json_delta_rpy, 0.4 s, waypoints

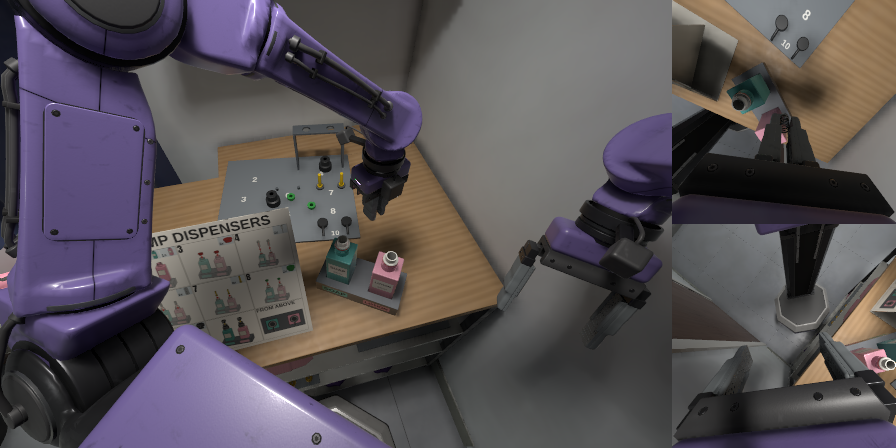R 362 -146 312, -48 0 -88, 0 100 0, 94. L 490 143 224, 0 1 -100, 87 -49 0, 14. Base. Head 28 54. Camera 115 34 700, 52 27 -81, 46 -89 0

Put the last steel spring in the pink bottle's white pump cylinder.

{"right": {"position": {"x": 0.0, "y": 0.1, "z": 0.0}, "rotation": {"roll": 0.0, "pitch": -0.1, "yaw": 0.0}}, "left": {"position": {"x": -54.1, "y": -67.4, "z": 6.7}, "rotation": {"roll": -0.6, "pitch": 0.2, "yaw": 0.1}, "grip": 0.10}, "base": {"forward": -0.1, "left": -0.1, "turn_left": 0.0}}
